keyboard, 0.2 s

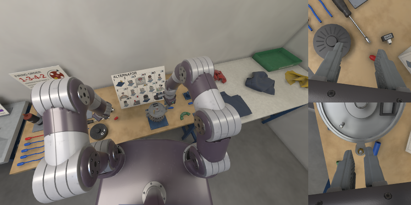R 96 711 423, -1 100 0, -44 0 90, 19. L -344 661 322, -47 84 28, 51 1 86, 52. Base. Head 0 58. Camera 882, 0 85 53, 100 0 0

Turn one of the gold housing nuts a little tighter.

R> f2 L> w1
